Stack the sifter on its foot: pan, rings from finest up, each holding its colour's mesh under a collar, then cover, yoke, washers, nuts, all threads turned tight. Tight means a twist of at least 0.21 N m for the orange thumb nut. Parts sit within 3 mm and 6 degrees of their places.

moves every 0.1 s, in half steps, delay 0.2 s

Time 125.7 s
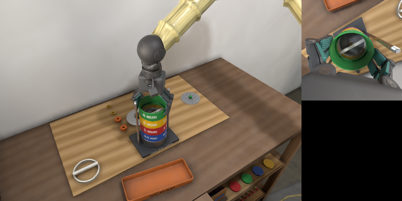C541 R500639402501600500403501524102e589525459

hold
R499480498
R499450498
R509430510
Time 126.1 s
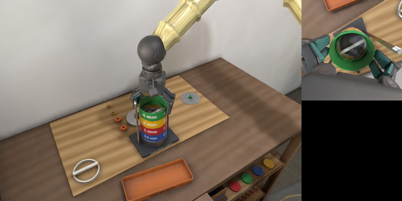C541 R500639402501600500403501524112e589525459

R527428533500502500500
R543450560500506500489
R555486579502506499500e581512545
R560516585501506497473e580526550
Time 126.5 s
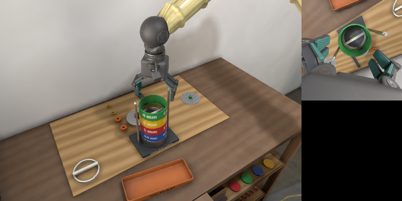C541 R503625407500600500403500525112e598523462

R561530584501506497500e579536553
R561536584502506499481
R560542582502506499500
R558548582502506499480
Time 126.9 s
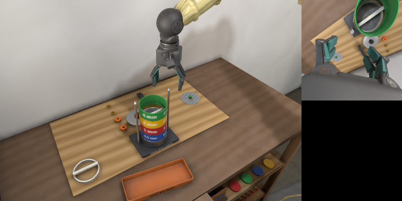C541 R516629425501600500404501529082e616528473

R558552579502506499500
R557554577502506499480
R557556577502506499500
R555560574502506499494
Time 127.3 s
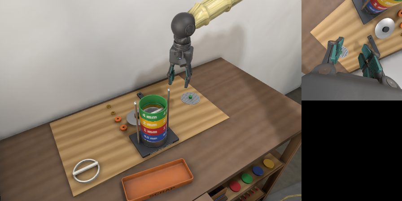C541 R529639443500600500406500533051e633541484

R552566571502506499500
R541558554e534514504
R522536529e488420467
R509514513503502498500e459368443
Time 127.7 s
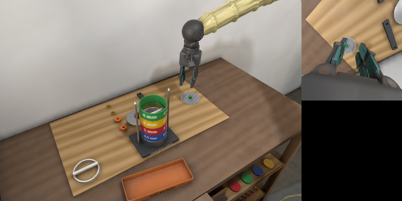C541 R540652458500600499407501537036e649558492

R507506503e470406455
R507504500503502501500e494470484
R507508503
R507514510
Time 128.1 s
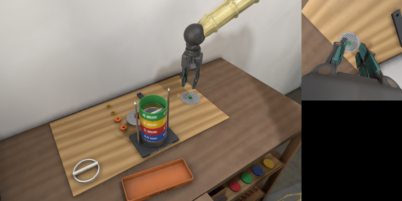C541 R543657462501600500408501538036e644538483

R508518516
R508520519
R506516513500502500500e496496498
R505510504e492484491
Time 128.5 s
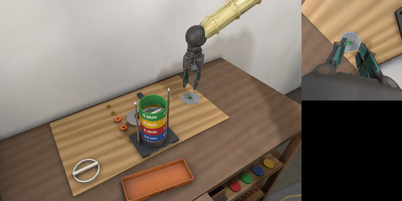C541 R544659464501600500408501538036e645540484

R504516499e482478488
R504526499e481488493
R503524501500502500500
R503514501
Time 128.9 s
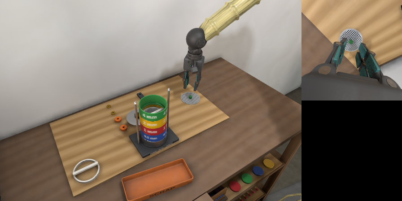C541 R545663466501600500408501539036e643537482

hold
hold
hold
hold
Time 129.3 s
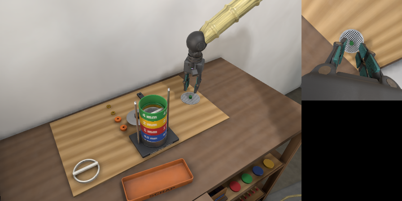C541 R546666466501600500408501540036e642537483

hold
hold
hold
R500500500
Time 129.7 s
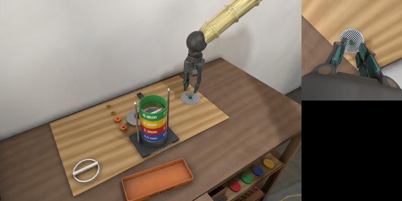C541 R546666466501600500408501540036e642537483

hold
hold
R499518496
R502540496
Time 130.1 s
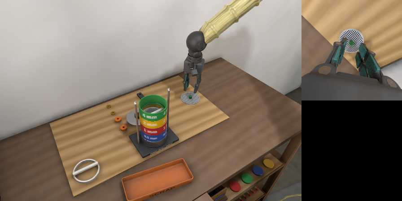C541 R546666466501600500408501540036e642537483

R502552499
R502548499
R501532497
R501518497
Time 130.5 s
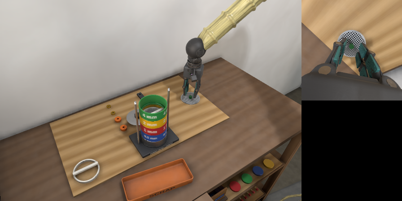C541 R546674466501600500408501540036e638541484

R500510500500500500500
R500506500
hold
hold
